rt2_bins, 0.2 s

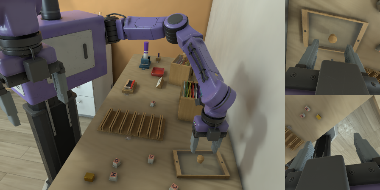R 361 -225 340, 0 0 -100, 0 -100 0, 94. L 607 155 86, 0 0 -100, -76 -65 0, 62. Base. Camera 739 -358 593, -52 66 -53, 77 64 4

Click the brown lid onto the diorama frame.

0 128 128 128 128 128 128 0 128 128 128 128 128 128 88 128 128 128
